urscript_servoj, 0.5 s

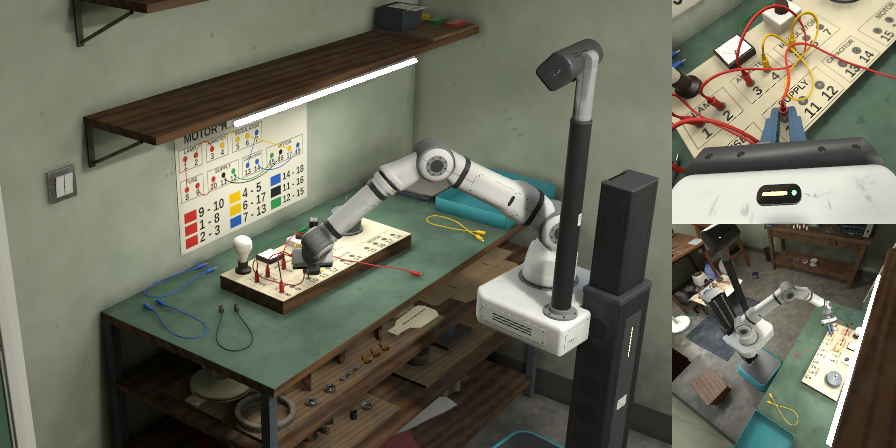R joints -53 54 78 -55 61 122, 582 424 80, 59 -41 -70, -57 -82 0, 12. Torso joints 522. Base. Camera -1267 2177 1337, 65 -65 -40, -71 -71 1
servoj([-0.9229, 0.9477, 1.3561, -0.9630, 1.0653, 2.1245])
rq_move(228)
set_torso([0.522])
set_base([0.000, 0.000, 0.0000])

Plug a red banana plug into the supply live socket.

servoj([-0.9240, 0.9639, 1.3528, -0.9717, 1.0598, 2.1401])
rq_move(255)
